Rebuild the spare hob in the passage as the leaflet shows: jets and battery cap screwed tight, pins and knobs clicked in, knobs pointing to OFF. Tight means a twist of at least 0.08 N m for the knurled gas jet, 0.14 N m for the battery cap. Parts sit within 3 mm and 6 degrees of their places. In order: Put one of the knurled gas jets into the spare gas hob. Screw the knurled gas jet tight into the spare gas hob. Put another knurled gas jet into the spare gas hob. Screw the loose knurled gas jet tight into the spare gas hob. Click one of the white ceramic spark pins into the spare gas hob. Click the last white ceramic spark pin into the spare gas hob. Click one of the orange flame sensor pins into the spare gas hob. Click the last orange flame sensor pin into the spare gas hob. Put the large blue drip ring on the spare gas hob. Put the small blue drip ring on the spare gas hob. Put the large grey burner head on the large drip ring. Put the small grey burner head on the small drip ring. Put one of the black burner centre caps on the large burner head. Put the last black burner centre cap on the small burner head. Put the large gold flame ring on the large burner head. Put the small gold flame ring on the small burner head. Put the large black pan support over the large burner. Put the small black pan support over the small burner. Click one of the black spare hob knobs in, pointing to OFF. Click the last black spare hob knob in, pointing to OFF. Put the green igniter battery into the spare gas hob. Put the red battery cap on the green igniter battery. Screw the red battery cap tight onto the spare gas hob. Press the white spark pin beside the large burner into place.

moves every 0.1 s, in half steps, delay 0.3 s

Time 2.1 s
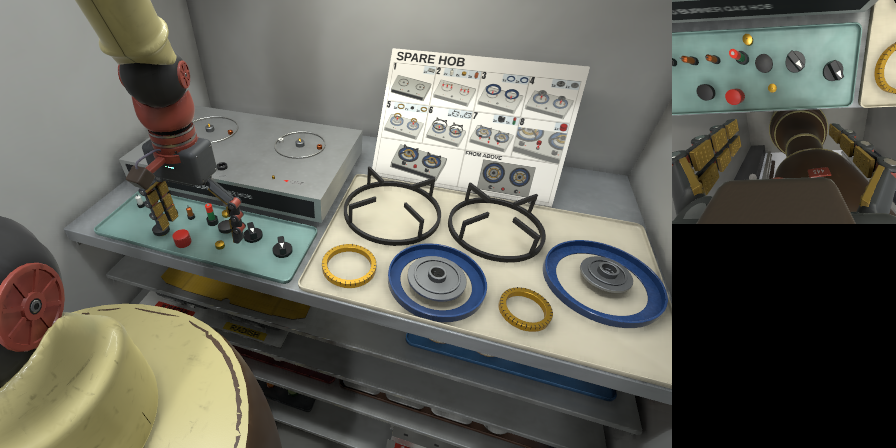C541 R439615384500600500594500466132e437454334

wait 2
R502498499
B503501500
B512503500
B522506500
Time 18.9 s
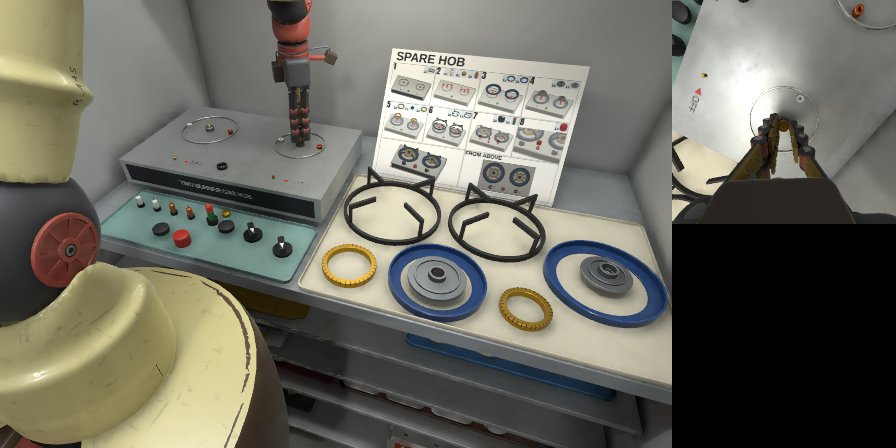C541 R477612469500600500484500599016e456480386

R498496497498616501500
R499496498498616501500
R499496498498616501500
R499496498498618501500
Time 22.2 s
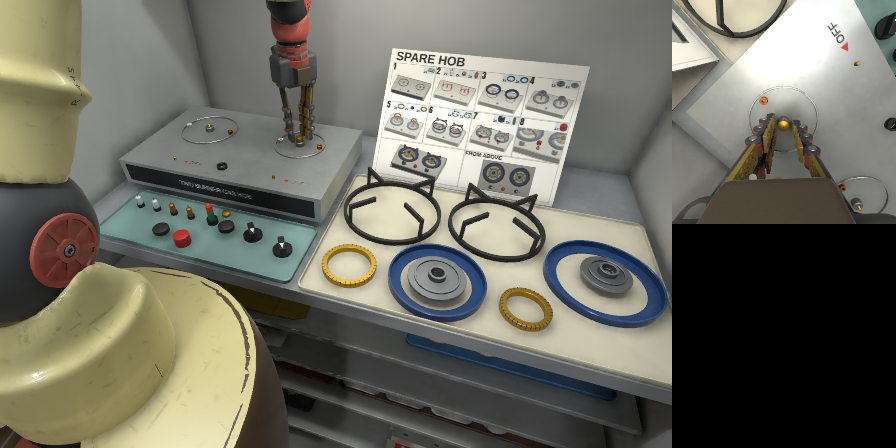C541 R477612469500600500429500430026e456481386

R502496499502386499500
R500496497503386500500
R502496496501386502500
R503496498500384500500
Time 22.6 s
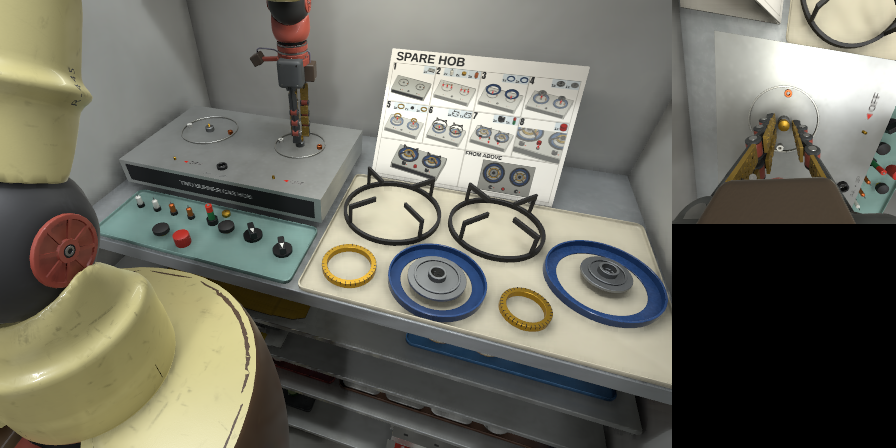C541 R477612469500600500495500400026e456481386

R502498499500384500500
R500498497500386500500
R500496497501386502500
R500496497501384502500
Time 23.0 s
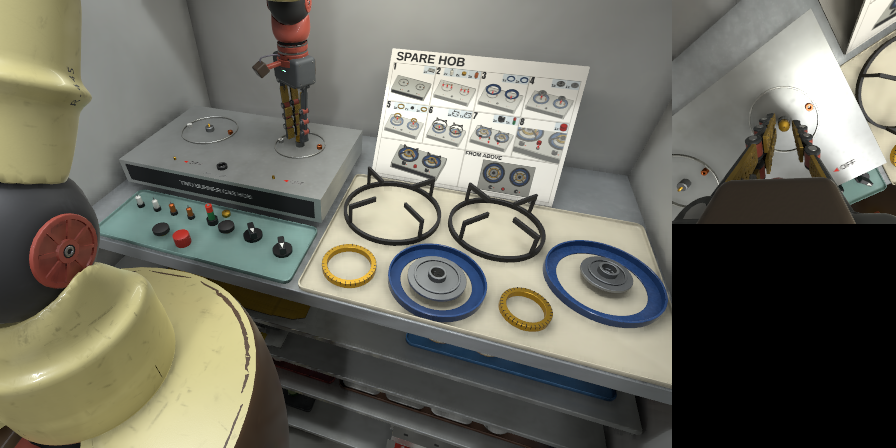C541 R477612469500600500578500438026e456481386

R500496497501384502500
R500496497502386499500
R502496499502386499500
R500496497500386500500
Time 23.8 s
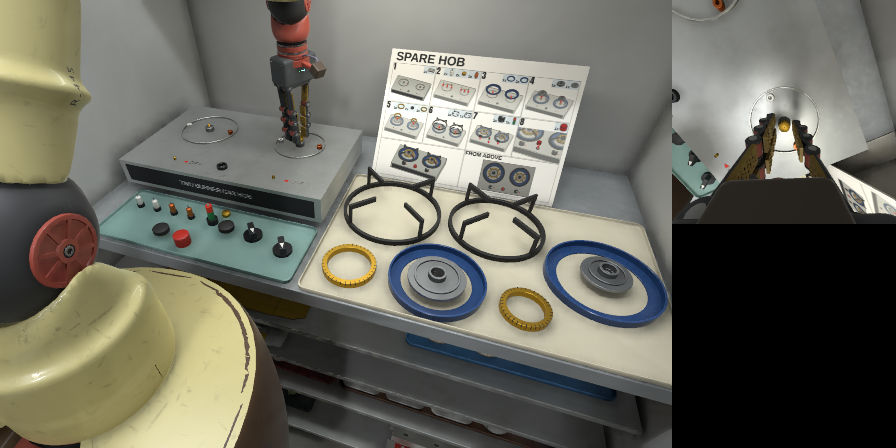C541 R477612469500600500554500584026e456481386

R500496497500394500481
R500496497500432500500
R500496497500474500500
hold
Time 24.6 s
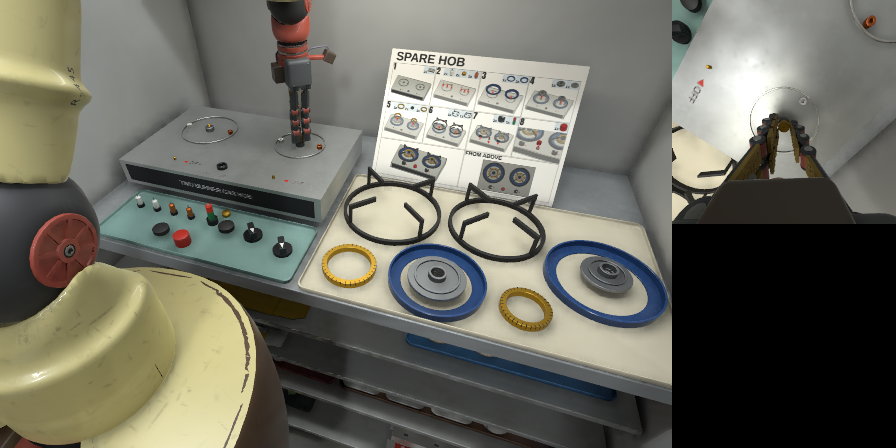C541 R477612469500600500464500593017e456481386

hold
hold
R500496497500546500500
R500496497500592500500
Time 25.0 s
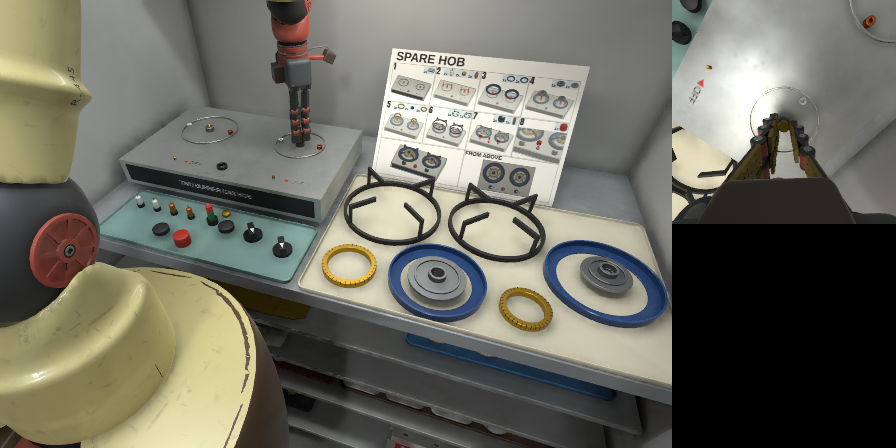C541 R477612469500600500464500593016e456481386

R500496497500614500500
R500496497500614500500
R500496497500614500500
R500496497500614500500
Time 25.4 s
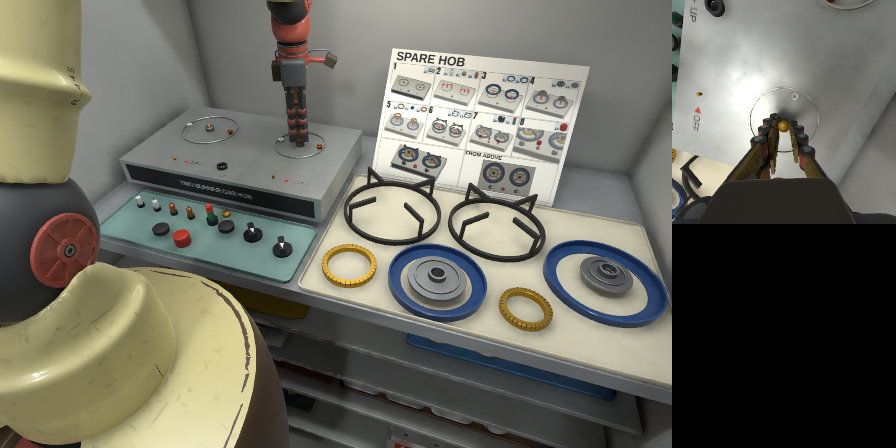C541 R477612469500600500517500599016e456481386

R500496497500616500500
R500496497498616501500
R500496497498614501500
R499496496498614501500
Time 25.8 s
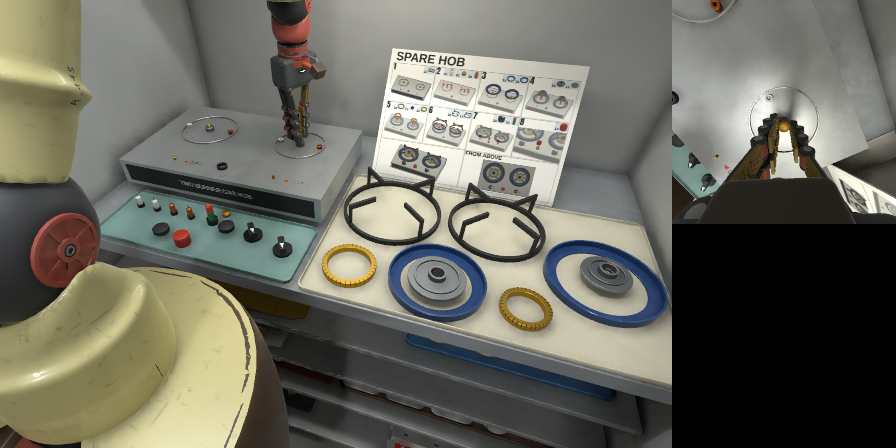C541 R477612469500600501584500554016e456481386

R499496496499616498500
R498496497500616500500
R498496497500614500500
R499498498498614501500
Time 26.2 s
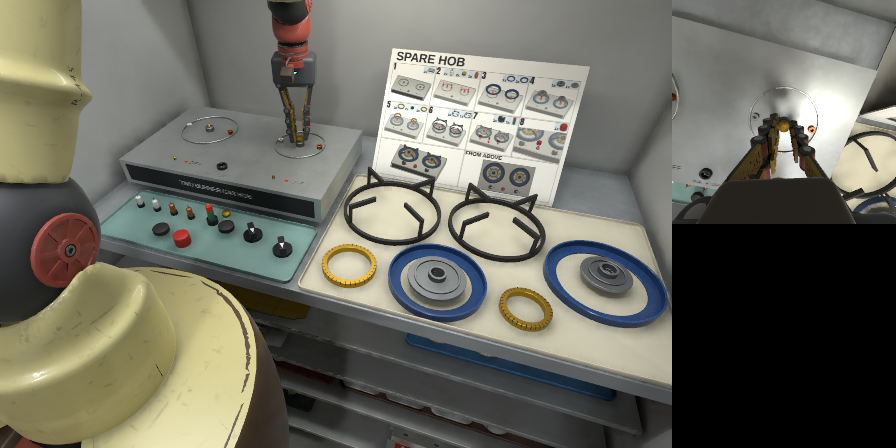C541 R477612469500600500596500473016e456481386

R499498498498614501500
R499498498500616500500
R499498498500616500500
R499498498500614500500
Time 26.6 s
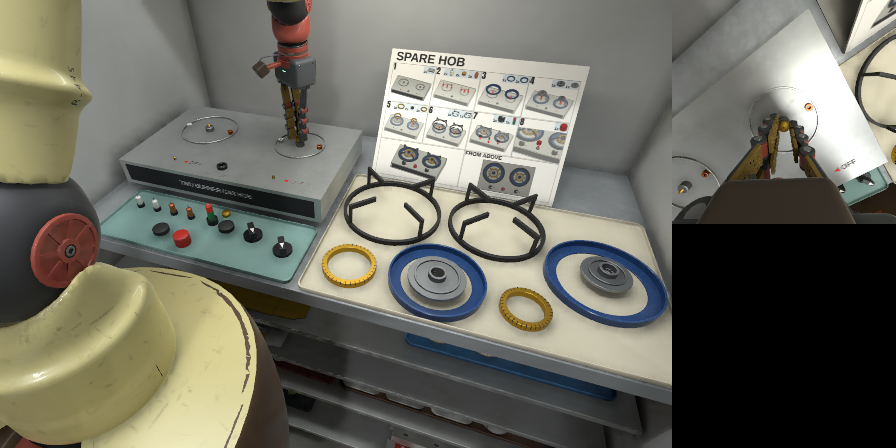C541 R477612469500600500544500410016e456481386

R499498498500614500500
R499498498498616501500
R499498498498616501500
R499498498498614501500
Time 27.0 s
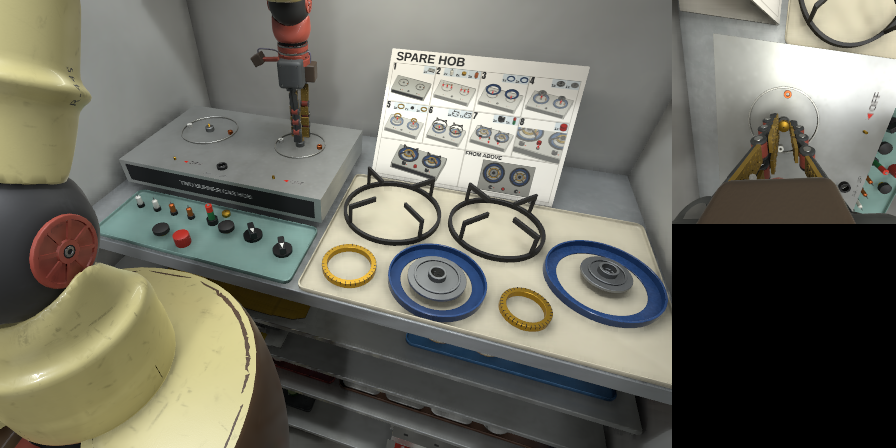C541 R477612469500600501463501407016e456481386

R499498498499614498500
R499498498499608498510
R499498498500568500500
R500498497501526502500
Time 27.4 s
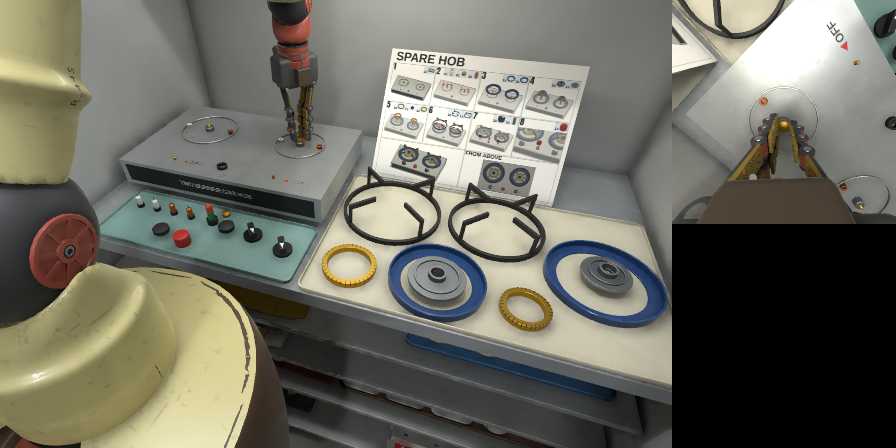C541 R477612469500600500410500456016e456481386

hold
Re503504518
hold
R500496497
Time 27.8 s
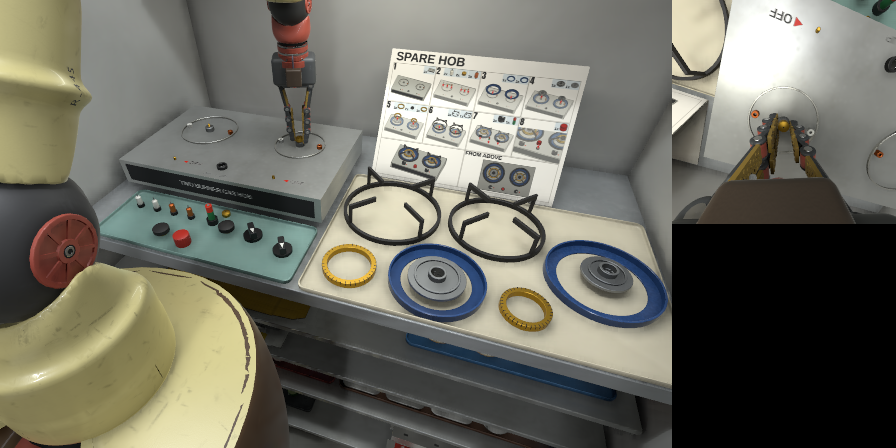C541 R477612469500600500400500497020e456481386

hold
hold
R502496499500454500500
R502496499500406500500
R500498497500386500500
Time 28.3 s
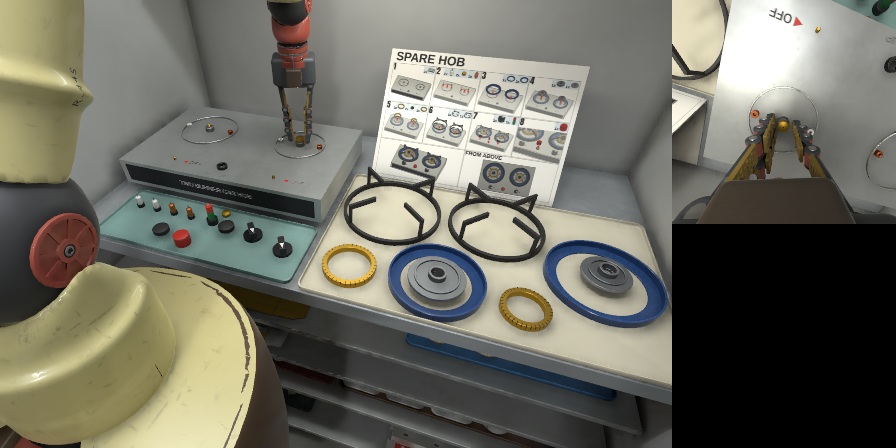C541 R477612469500600500400500496026e456480386

R500498497500386500500
R500496497503384500500
R500496497501384502500
R502496496501386502500
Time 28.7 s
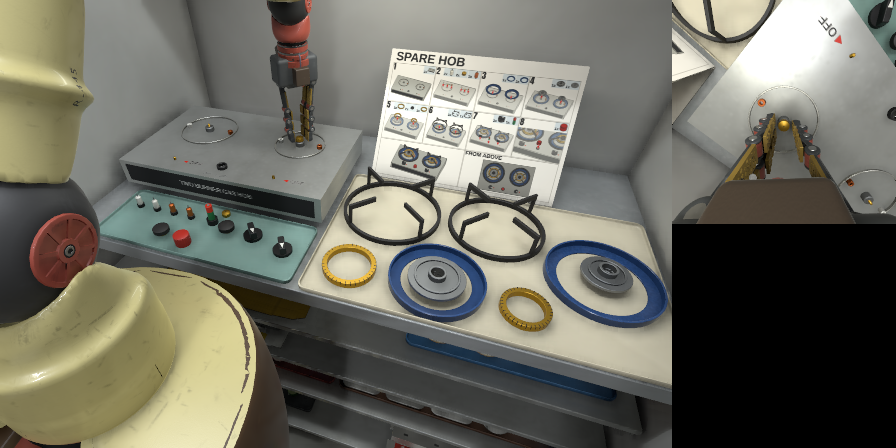C541 R477612469500600500416500446026e456481387

R502496499501386502500
R502496499500384500500
R500498497502384499500
R500498497503386500500
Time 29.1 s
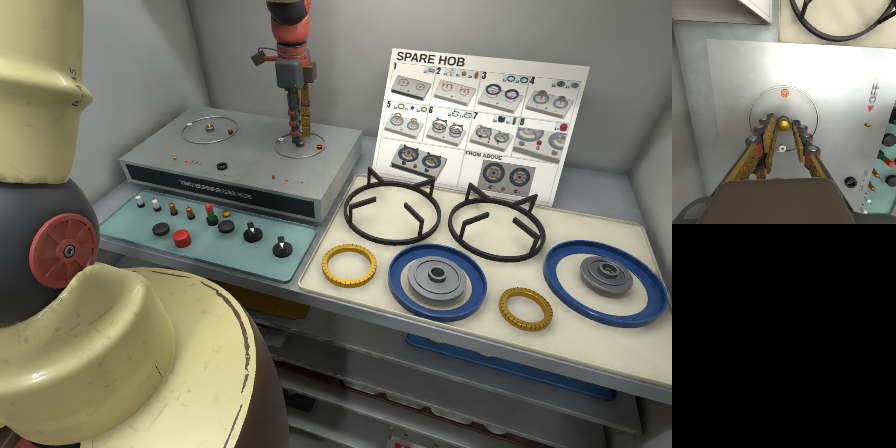C541 R477612469500600500485500401026e456481386

R502496496501386502500
R502496496500384500500
R500496497500384500500
R499496498500386500500
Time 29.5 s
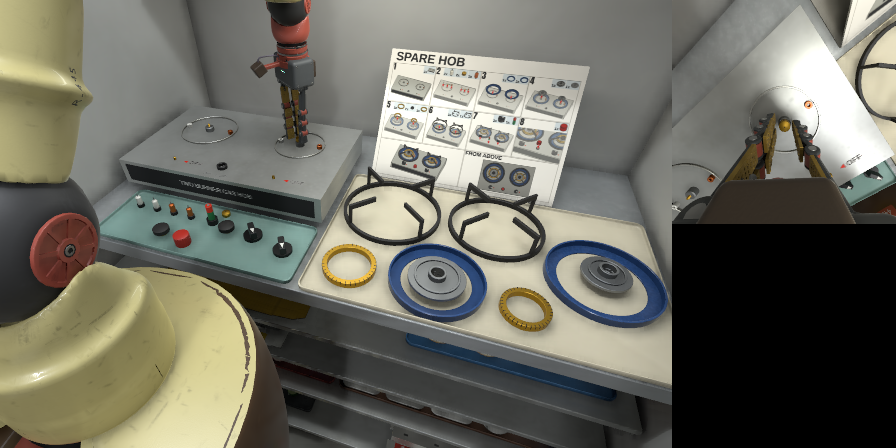C541 R477612469500600500571500430026e456480386

R502496499501386502500
R500498497501384502500
R502498496503384500500
R500496497502386499500
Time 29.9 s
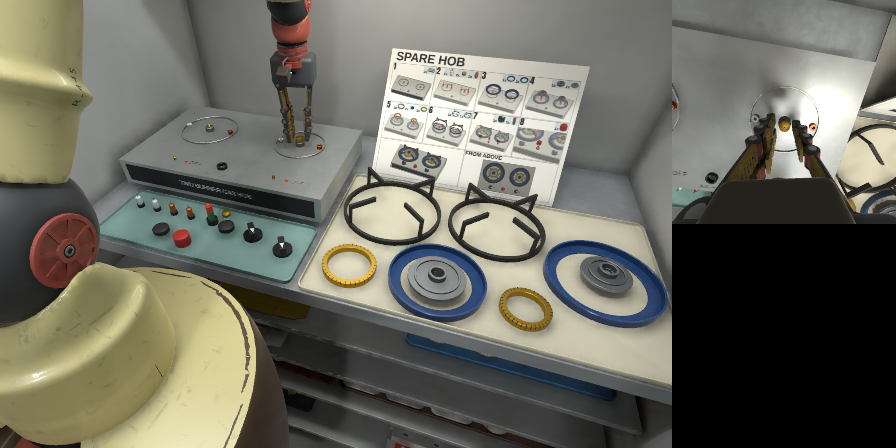C541 R477612469500600500600500496026e456481386

R500496497502386499500
R502496499500386500500
R502498499501384502500
R502496499501384502500
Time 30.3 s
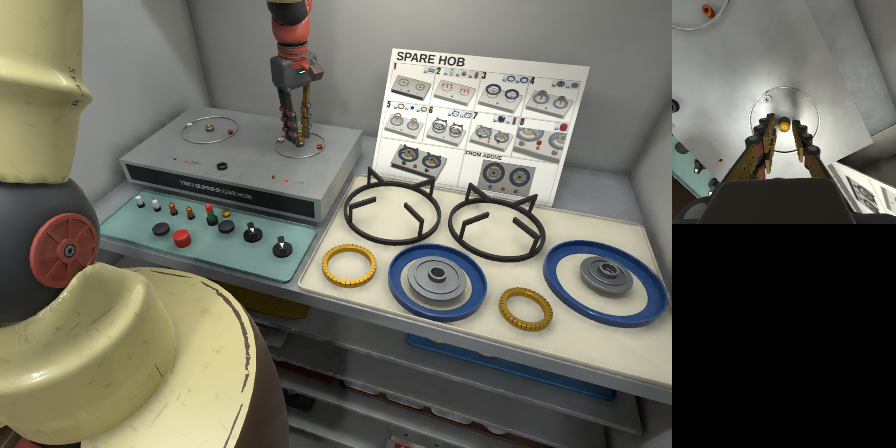C541 R477612469500600500561500579026e456480386

R500496497501392502481
R500496497502432499500
hold
R500496497500496500500
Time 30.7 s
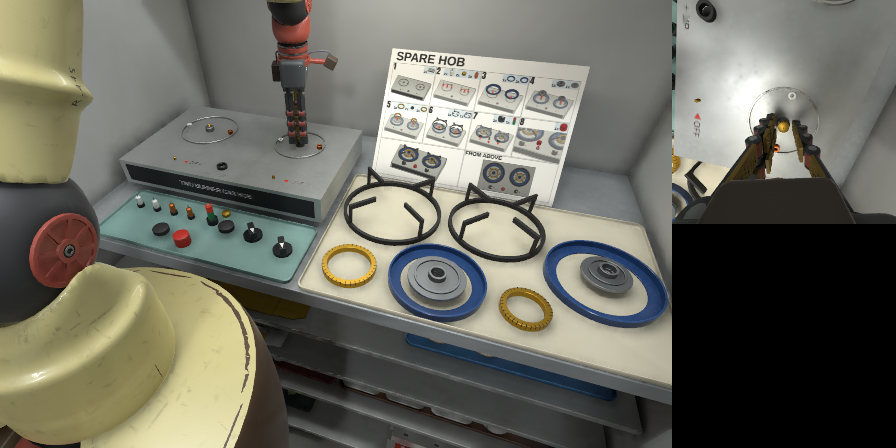C541 R477612469500600500492500600026e456481386

R500496497
hold
hold
hold
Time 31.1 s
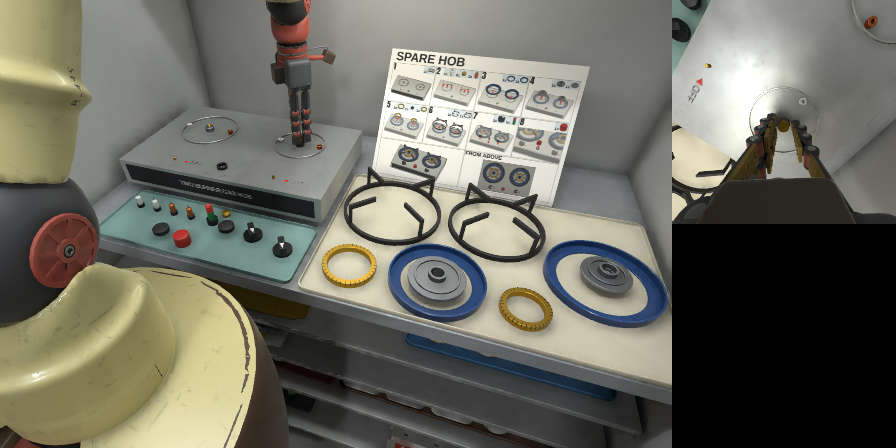C541 R477612469500600500462500593022e456481386

hold
hold
hold
hold
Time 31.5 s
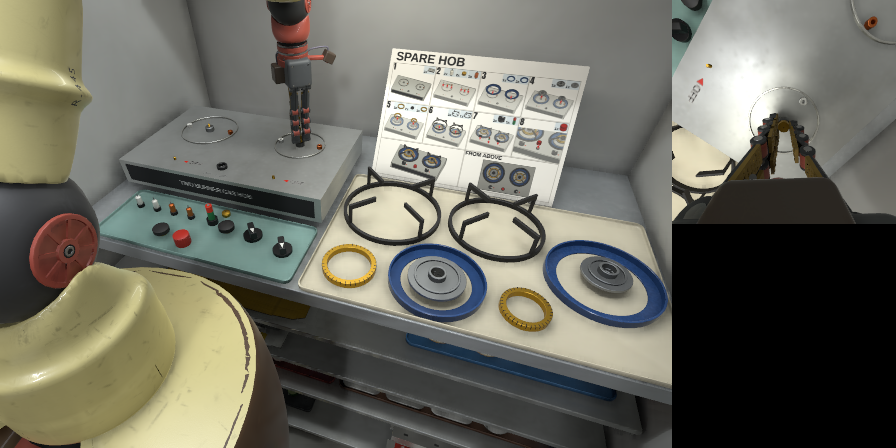C541 R477612469500600500462500593016e456481386

R500498497500546500500
R500498497500592500500
R500498497500610500500
R500498497498610501500
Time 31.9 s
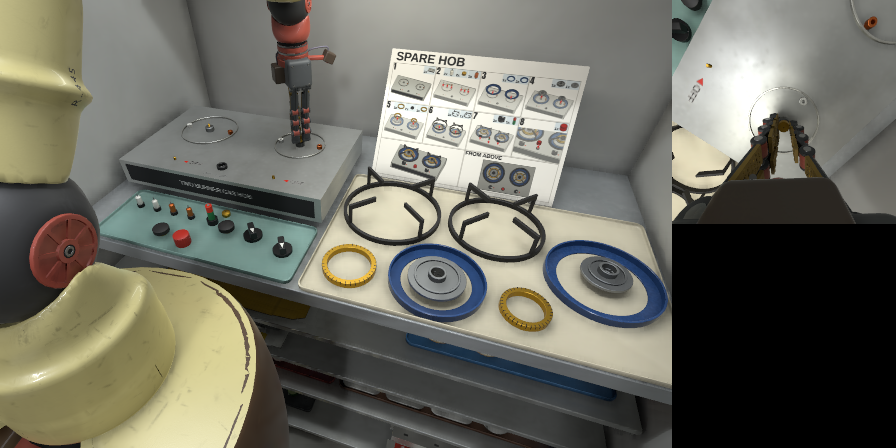C541 R477612469500600500465500594016e456481386

R500498497497612500500
R500498497497612500500
R499498496500610500500
R499498496500612500500
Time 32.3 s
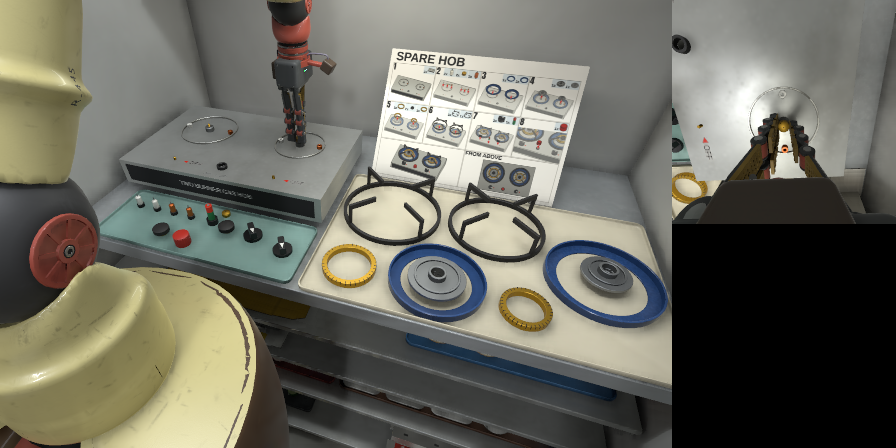C541 R477612469500600500543500590016e456481386

R499498496498612501500
R498498497498612501500
R498498497498612501500
R498498497498612501500
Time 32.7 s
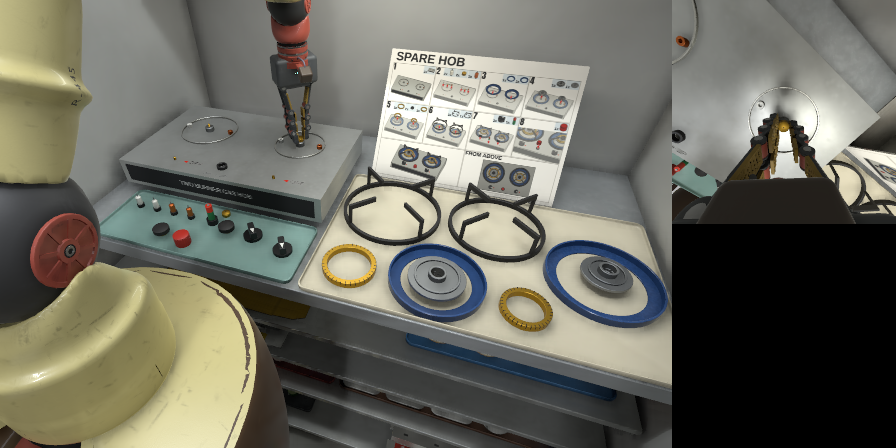C541 R477612469501600500598499521016e456481386

R499498498500612500500
R499498498500610500500
R499498498501610502500
R499498498501608502500
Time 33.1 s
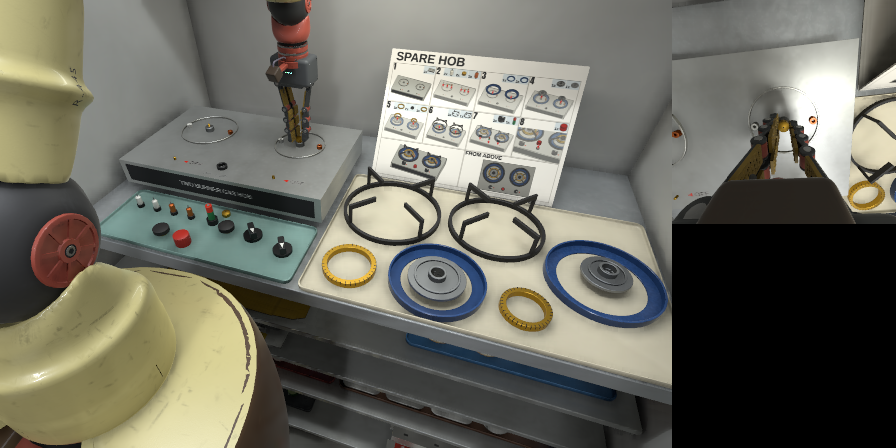C541 R477612469501600500587499451016e456481386

R499498498500590500500
R499498498500568500500
R499498498500556500500
R499498498501552502500
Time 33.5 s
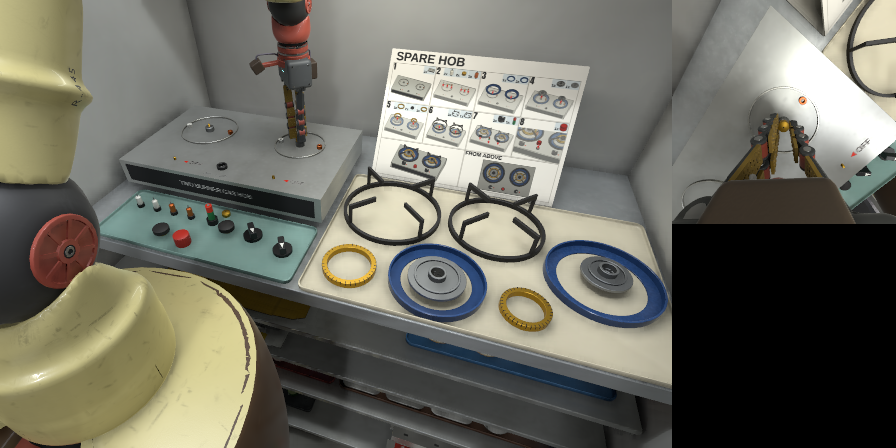C541 R477612469500600500521500402016e456481386

R500496497500496500500
hold
hold
hold
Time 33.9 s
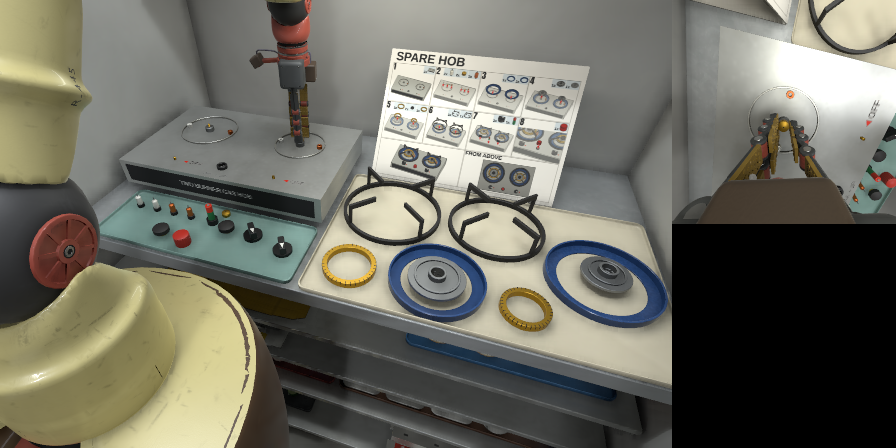C541 R477612469500600500496500400016e456481386

hold
R500496497500510500500
R500496497500520500500
R500496497500526500500
R500496497500528500500
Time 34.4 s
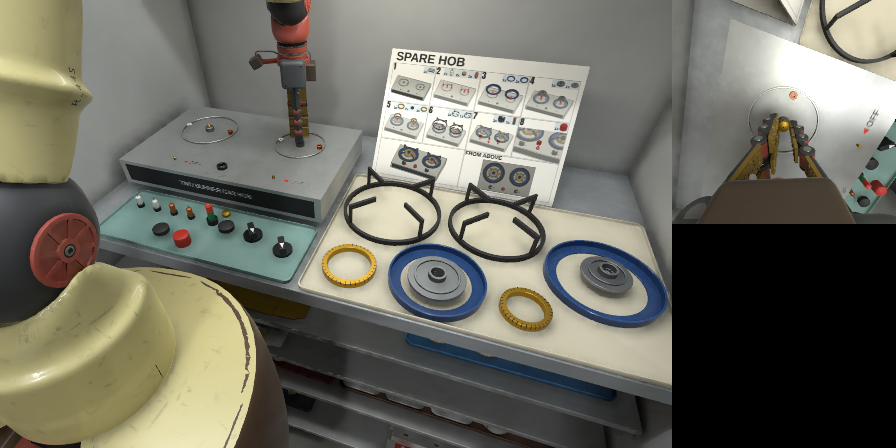C541 R477612469501600499502499400016e456481386

R500496497500530500500
R500496497500526500500
R500496497501516502500
R500496497501508502500
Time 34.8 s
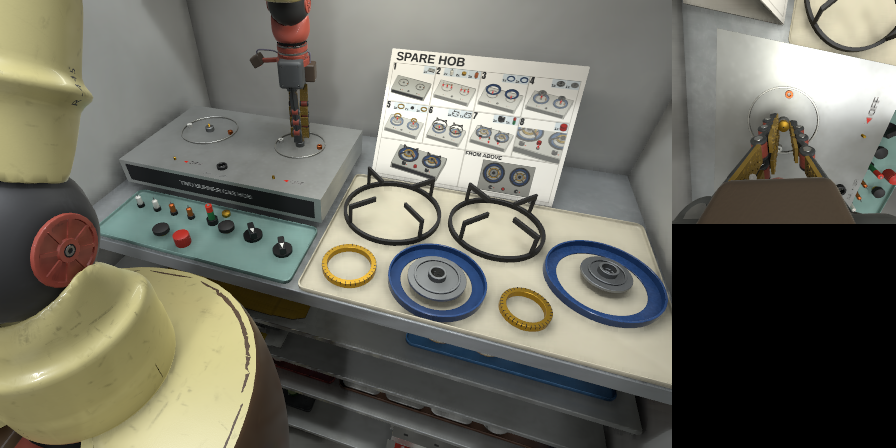C541 R477612469501600499483499401016e456481386

hold
hold
R500496497500500500513
hold
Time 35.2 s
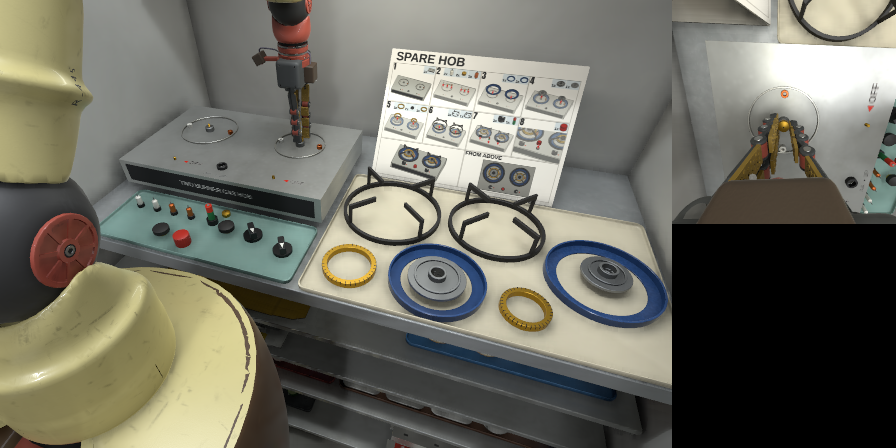C541 R477612469500600500473500404016e456481386

hold
hold
hold
hold
hold
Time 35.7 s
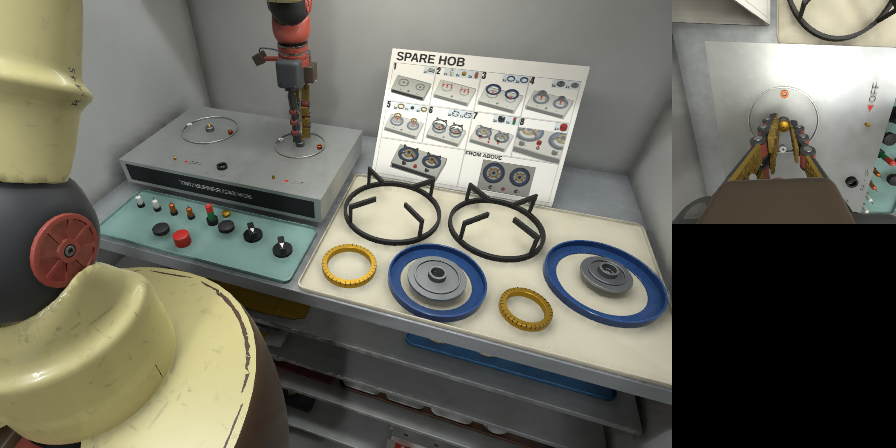C541 R477612469500600500473500404023e456481386

hold
R500484497
R499470496500496500495
R495460489500478500500
R486464481500458500500
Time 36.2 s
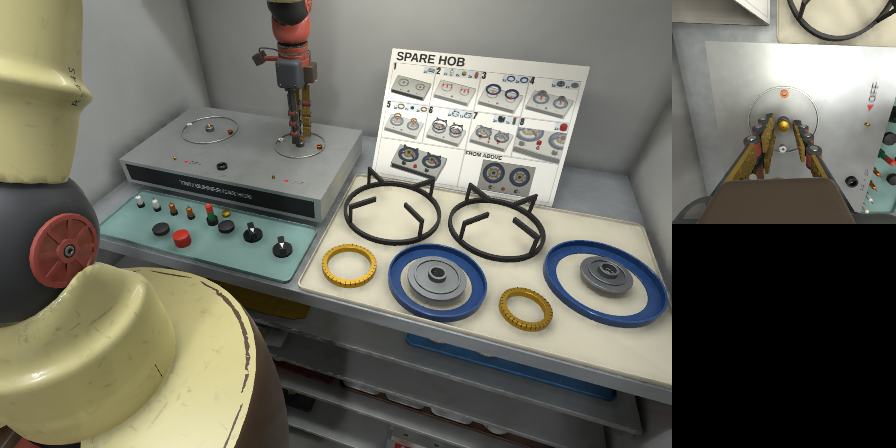C541 R477612469500600500473500404029e456480386

R481476477500446500500
R479488475500440500500
R481498474500438500500
R481498474501438502500
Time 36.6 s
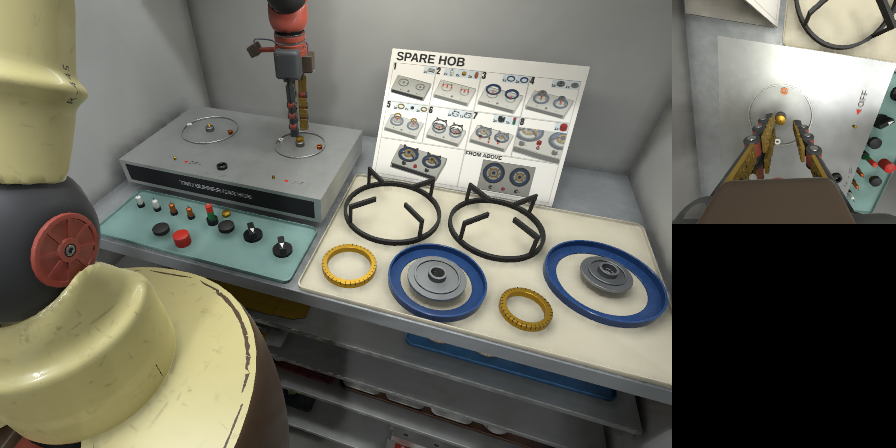C541 R476606467500600500488500401029e454476383

R481498474500438503500
R479496475500438500500
R480498473500438500500
R480498473500438500500
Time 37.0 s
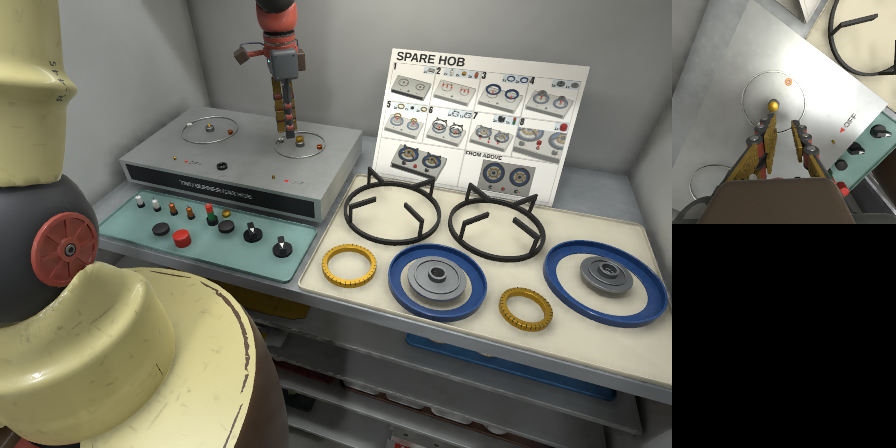C541 R471605461500600500538500408024e452472379

R481498474500438500500
R479498475498438501500
R479498475500438503500
R481500474501438502500
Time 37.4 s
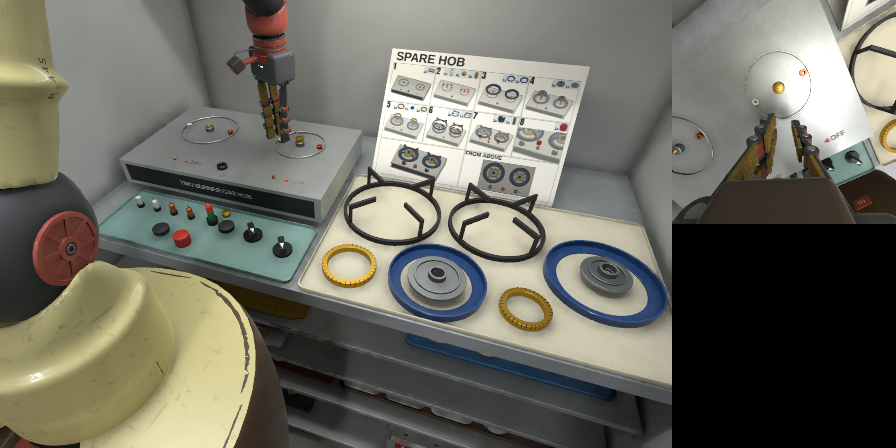C541 R467606457501600500571500430024e450470376

R481500474500440500500
R481500474500440500500
R481500474500438500500
R481498474500438500500
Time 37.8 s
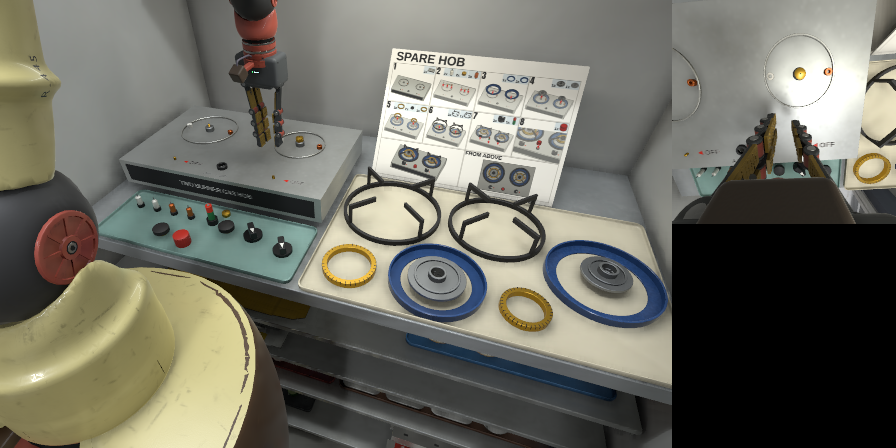C541 R462606452500600500597500474024e447467373

R480500473500438500500
R481500474501438502500
R481502474500438503500
R481500474498438501500
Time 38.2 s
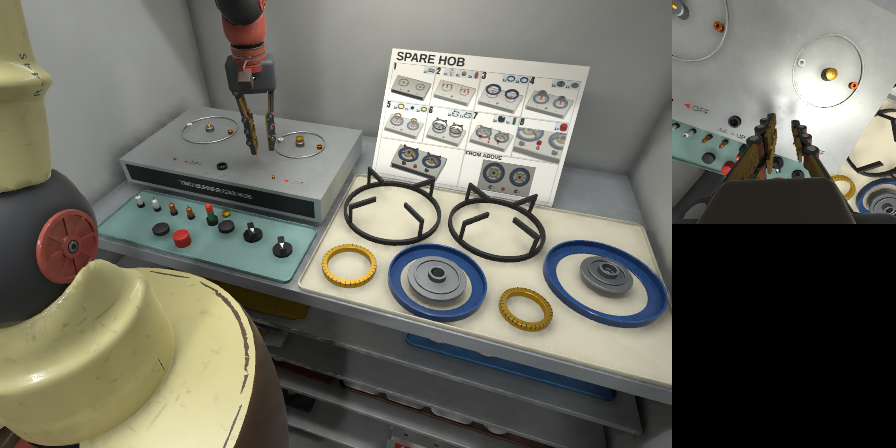C541 R458607447501600500599499513024e445466371

R481500474500438500500
R479500475500438500500
R480500473500438500500
R481500474501438502500
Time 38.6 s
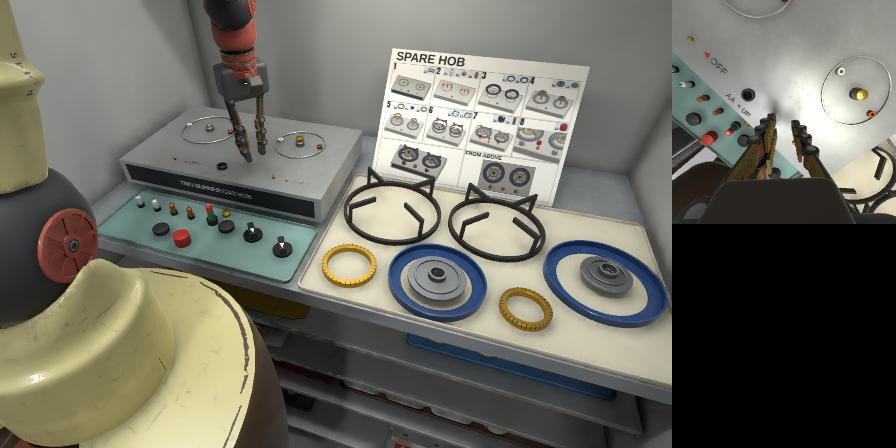C541 R453607442500600500583500556024e443464368

R481500474501438502500
R481500474500438500500
R479502475500438500500
R480504473500440500500
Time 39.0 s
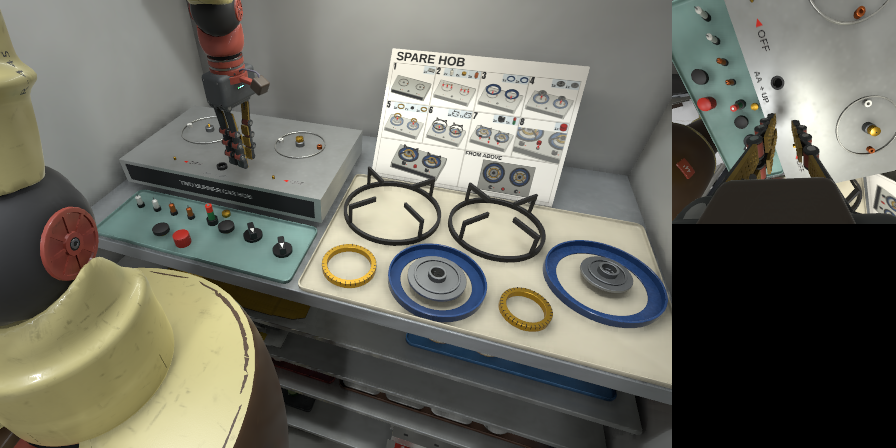C541 R449608437500600500549500587024e441462365

R481504474500440500500
R481506474501438502500
R481510474500438503500
R481512474500438500500
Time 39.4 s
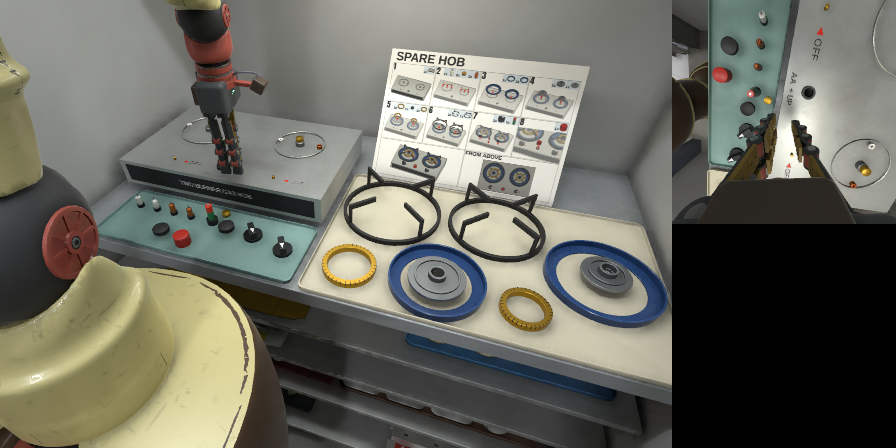C541 R444609431501600500501500600024e439461362

R479518475500438500500
R479526475500440500500
R485540479500450500500
R490552483501464502500
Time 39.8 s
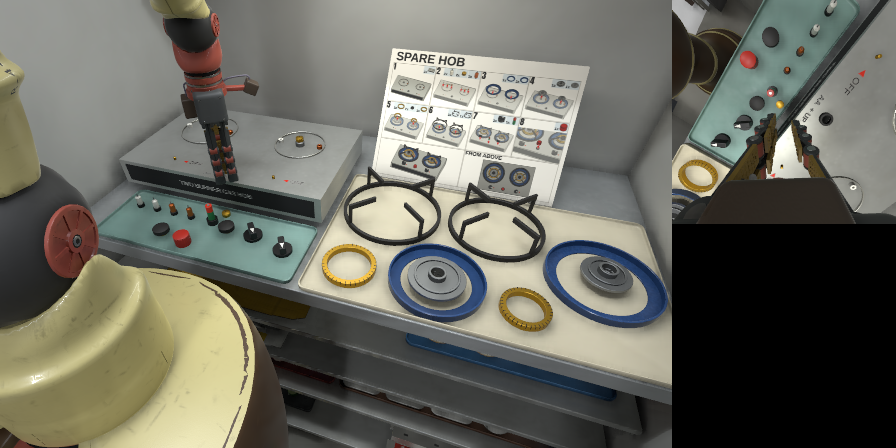C541 R440612427500600500461500592024e437461361

R495548489501480502500
R501532494
R502512499
R502500496500500500500
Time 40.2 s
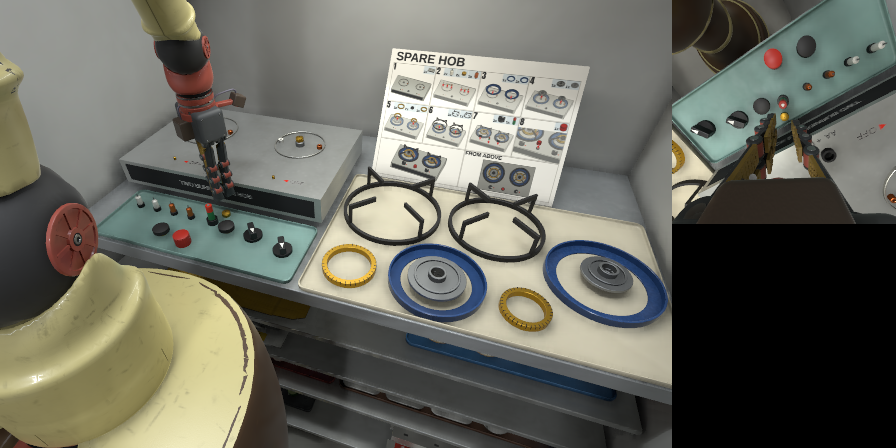C541 R436622423500600500429500571024e436466366

R500496497
hold
hold
hold
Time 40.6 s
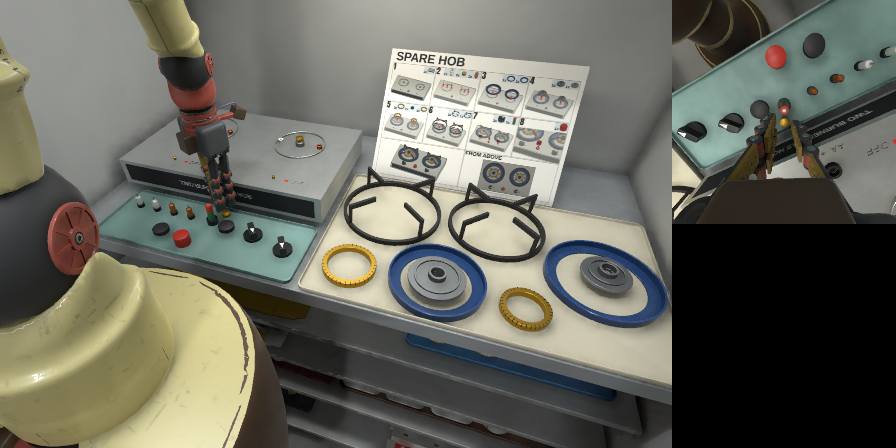C541 R436625423500600500428500570024e436467367

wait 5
R502504499
R500512500
R499516498
R500514500500502500500
